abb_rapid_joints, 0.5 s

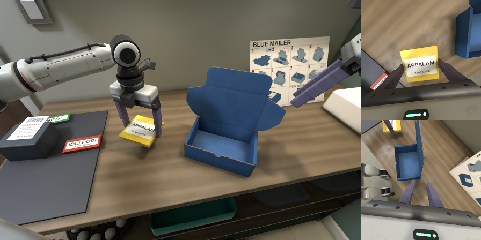R joints 103 31 -85 62 112 -89 -39, 593 -144 230, 7 41 -91, 96 -28 -5, 39. L joints 85 55 -80 100 88 -96 44, 470 285 82, 0 0 -100, -1 -100 0, 113. Torso joints 356. Base. Head 20 42. Camera 148 29 472, 70 26 -67, 34 -94 0
T_ROB_R: MoveAbsJ [102.9,31.2,-85.1,61.8,112.3,-88.6,-39.0], vmax, fine, tool0;
T_ROB_R: g_MoveTo 39.4;
T_ROB_L: MoveAbsJ [85.0,54.5,-79.9,100.0,88.2,-96.4,44.3], vmax, fine, tool0;
T_ROB_L: g_MoveTo 113.3;
Set_torso [356.5];
Set_base [0.0,0.0,0.0];
Set_head [20.1,42.0];

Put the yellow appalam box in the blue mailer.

T_ROB_R: MoveAbsJ [102.7,31.3,-85.1,62.0,112.3,-88.4,-39.0], vmax, fine, tool0;
T_ROB_L: MoveAbsJ [88.9,29.3,-80.8,82.0,87.8,-98.4,51.5], vmax, fine, tool0;
T_ROB_L: g_MoveTo 111.3;
Set_torso [357.8];
